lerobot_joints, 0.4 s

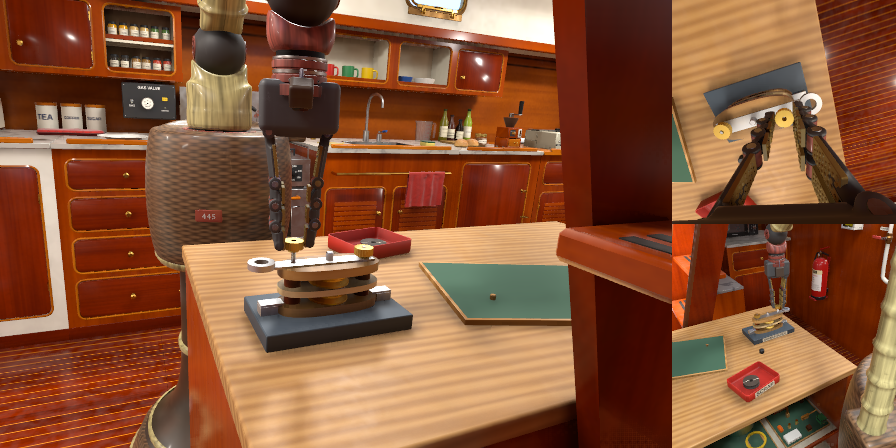R joints -16 35 25 71 0 48 -167, 689 195 130, 0 0 -100, 6 -100 0, 24. Torso joints 328. Base. Camera 1246 190 285, -96 10 -25, 9 99 6
{"j1.pos": -16.4, "j2.pos": 35.1, "j3.pos": 25.4, "j4.pos": 71.3, "j5.pos": 0.1, "j6.pos": 47.8, "j7.pos": -167.3, "grip.pos": 18, "t1.pos": 328.4, "forward.pos": 0.0, "left.pos": 0.0, "turn_left.pos": 0.0}

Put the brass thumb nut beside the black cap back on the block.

{"j1.pos": -16.4, "j2.pos": 35.7, "j3.pos": 25.0, "j4.pos": 71.6, "j5.pos": 0.1, "j6.pos": 47.2, "j7.pos": -167.3, "grip.pos": 11, "t1.pos": 328.4, "forward.pos": 0.1, "left.pos": 0.0, "turn_left.pos": 0.0}
